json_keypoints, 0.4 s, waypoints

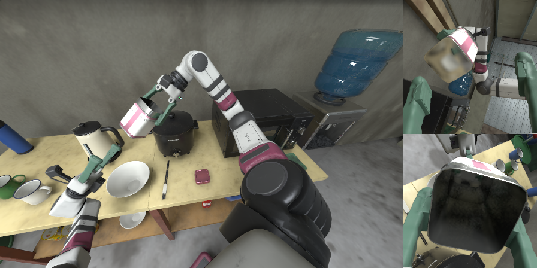R 502 -216 413, 24 75 -62, 90 6 42, 81. L 507 -47 337, -11 -78 61, -70 50 51, 100. Camera 109 -60 659, 52 -53 -66, -71 -70 0
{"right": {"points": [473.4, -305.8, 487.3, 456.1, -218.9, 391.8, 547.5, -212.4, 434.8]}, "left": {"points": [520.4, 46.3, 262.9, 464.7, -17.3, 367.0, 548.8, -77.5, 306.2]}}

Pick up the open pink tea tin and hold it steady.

{"right": {"points": [494.9, -240.7, 468.1, 471.1, -159.7, 371.2, 537.0, -126.6, 426.5]}, "left": {"points": [520.2, 46.7, 263.1, 464.4, -16.9, 367.2, 548.5, -77.1, 306.4]}}
